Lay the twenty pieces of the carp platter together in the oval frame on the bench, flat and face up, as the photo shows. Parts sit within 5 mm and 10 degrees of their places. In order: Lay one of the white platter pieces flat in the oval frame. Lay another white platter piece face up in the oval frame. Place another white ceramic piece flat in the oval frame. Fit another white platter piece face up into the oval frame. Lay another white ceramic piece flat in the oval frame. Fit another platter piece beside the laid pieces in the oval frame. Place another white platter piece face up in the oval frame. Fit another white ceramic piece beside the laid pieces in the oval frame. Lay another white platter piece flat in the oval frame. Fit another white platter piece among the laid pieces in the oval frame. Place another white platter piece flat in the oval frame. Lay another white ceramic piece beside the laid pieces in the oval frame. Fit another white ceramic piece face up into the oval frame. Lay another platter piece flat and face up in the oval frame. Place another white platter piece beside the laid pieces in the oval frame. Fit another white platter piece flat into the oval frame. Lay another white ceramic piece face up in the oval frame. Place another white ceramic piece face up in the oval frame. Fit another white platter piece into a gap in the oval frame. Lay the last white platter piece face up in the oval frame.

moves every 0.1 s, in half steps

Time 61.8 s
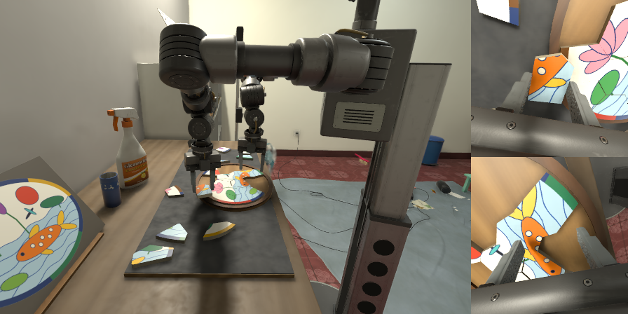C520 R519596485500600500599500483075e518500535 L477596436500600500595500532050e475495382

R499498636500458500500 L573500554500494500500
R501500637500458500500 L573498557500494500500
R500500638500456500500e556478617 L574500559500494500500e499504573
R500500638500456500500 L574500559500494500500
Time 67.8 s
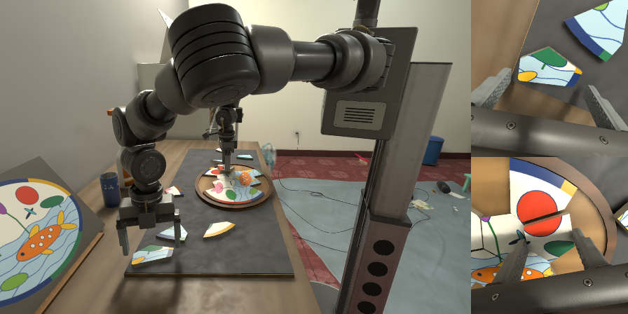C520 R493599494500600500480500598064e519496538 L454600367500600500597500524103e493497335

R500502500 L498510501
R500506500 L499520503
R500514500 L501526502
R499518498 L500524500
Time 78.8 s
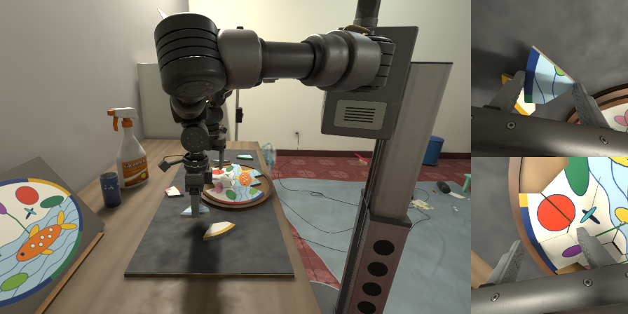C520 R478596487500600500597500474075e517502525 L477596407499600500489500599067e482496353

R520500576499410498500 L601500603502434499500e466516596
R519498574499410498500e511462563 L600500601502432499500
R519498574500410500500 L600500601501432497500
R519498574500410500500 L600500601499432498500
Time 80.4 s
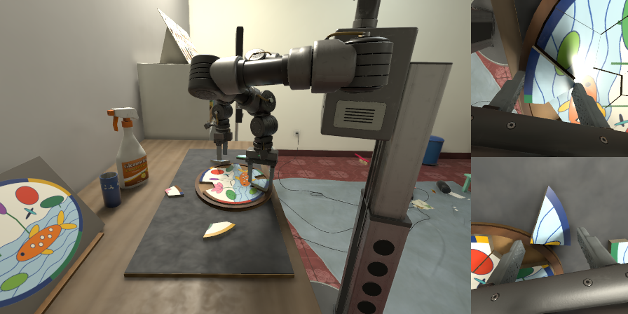C520 R487599524500600500528500596075e525492555 L526599457500600500405500530067e481505426

hold
R500500500494500502500
R501500497487500502500 L499502498
R502502499475500502500 L500502500
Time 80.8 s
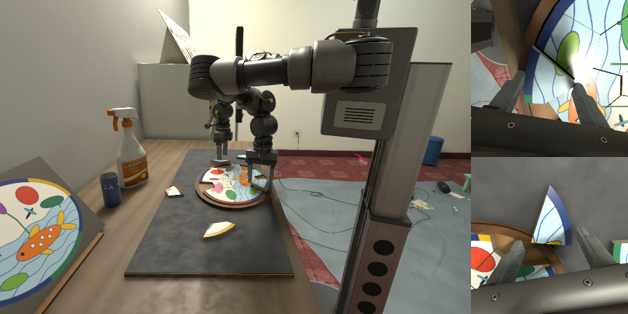C520 R487599524499600494528506596075e526492558 L526600457500600500405500530067e481505426

R501504502468500503500 L501502502
R499504503470500501500 L501502502
R501502502479498502500 L501504502500498500500
R499504498 L502506499
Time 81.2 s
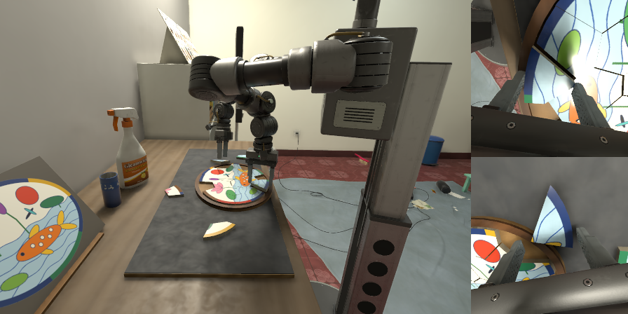C520 R487599525498597478527522594075e532496567 L526600458500600500405500530067e481506426

R499510496496500501500 L501508497
R501516497 L497508499
R503520501 L494506502
R501516502 L497506502
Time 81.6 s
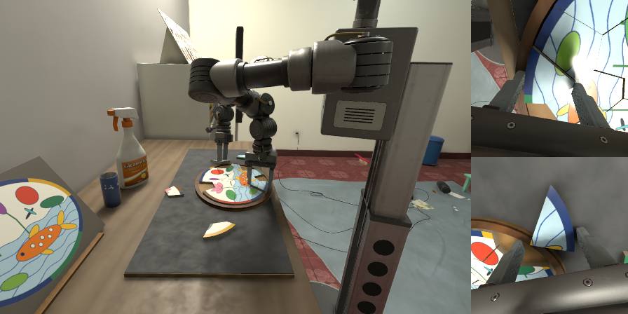C520 R487603524498597476527524593075e532498568 L526602458500600500404500530067e481507426

R500510500500500500483 L498508501500500500510
L500506500500500500507
hold
R500500500
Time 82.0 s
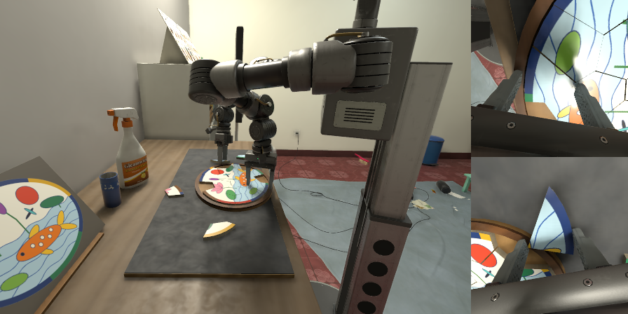C520 R487603524498597476527524593064e532499568 L525603458500600500404500530075e481508425

R500500500502500499500 L500498500
R501492502507500500491 L500490500
R501482502513500498500 L499482498
R506468498516504499500 L488472496500496500500
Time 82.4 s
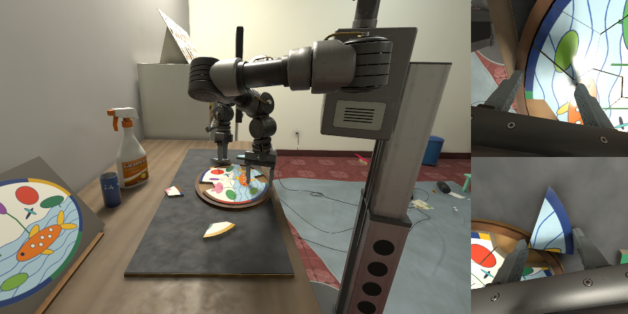C520 R487601524499598481528518594064e531497566 L525600458500600500404500530074e481507425

R514462493518508498500 L469468494500490500490
R531468479518514498500 L434474492500480500500
R545480467517522496500 L403484489500468500500
R556492457517528496500 L376492485500460500500
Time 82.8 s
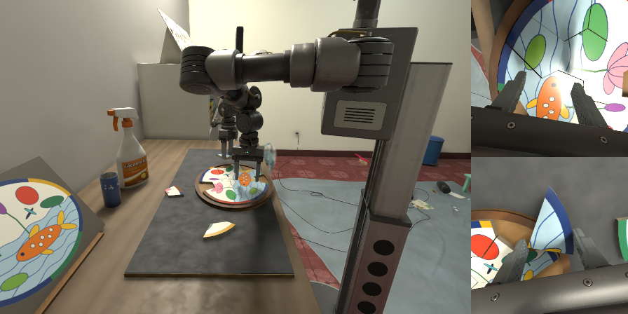C520 R495596520499600493539507592064e529492563 L511596456500600500401500513064e477501415

R559498452517532496500 L362498483500456500500e483478418
R564500449511532498500 L356500480500456500500
R566502448504534499500e488506475 L357500481501456502500
R564504449500532500500 L358498483501454502500
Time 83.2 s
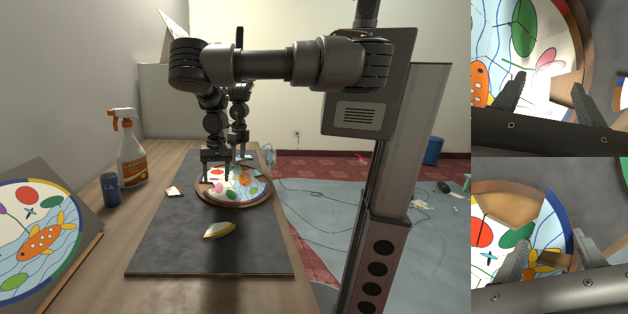C520 R507596509499600500559500581064e526493558 L482596452500600500402500482064e475498401

R561508451500530500500 L359500485500454500500
R548512460499524498500 L361504484500456500500
R534516472499518498500 L369510485499458503500e502508513
R517512486 L397516488499468503500e501510526
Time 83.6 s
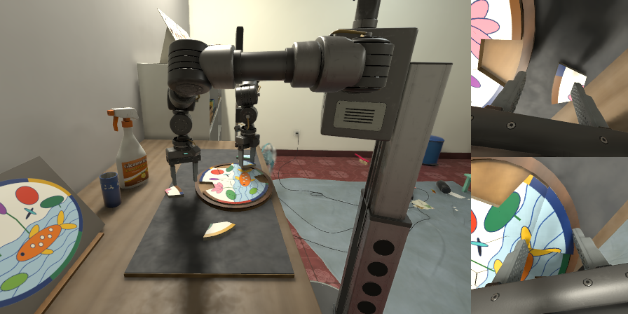C520 R516598502500600500571500571064e524496554 L454597449500600500412500453064e474499398

R508510494500504500500 L428516494499478503500
L464514498500488500500
L488512501
hold
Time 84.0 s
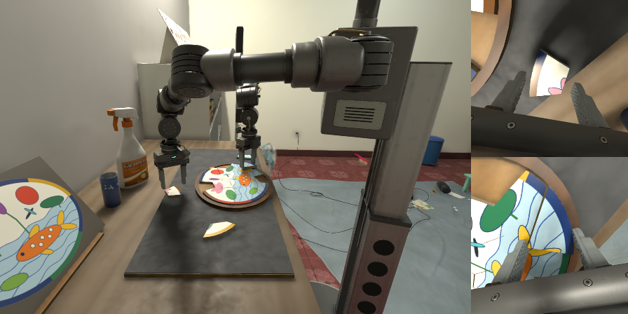C520 R516599502500600500571500570064e524498553 L447600449501600500415501447064e475501402

L500502500499500503500
hold
hold
L501500502
hold
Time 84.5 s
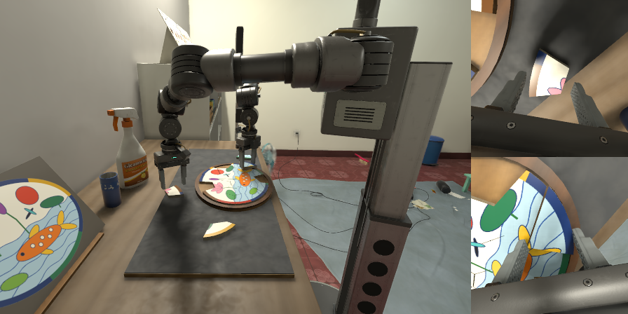C520 R516599502500600500571500570064e524498553 L447600449500600500416500446064e475502402

hold
R502502499 L500506500
R502506499 L501510502
R502508499 L501514502
R500508500 L501514502
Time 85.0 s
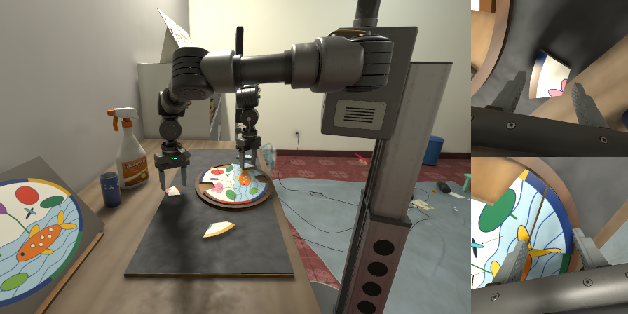C520 R516600502500600500571500570064e524498553 L447602449500600500416500447064e475503403

R499508498 L500518500
R501508497 L500520500
R501508497 L502516499
R499508498500500500510 L500510500500502500483
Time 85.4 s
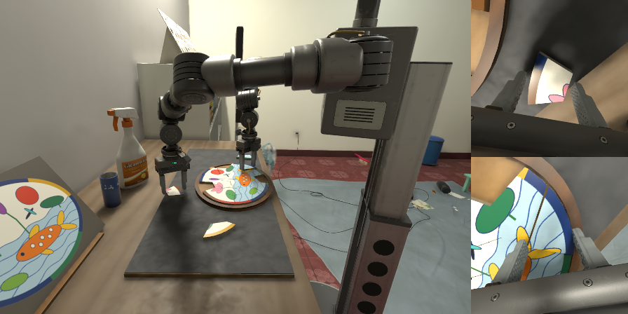C520 R516602501500600500571500570064e524500552 L447605449500600500415500447064e475505404

R500504500500500500507
hold
hold
L502498499
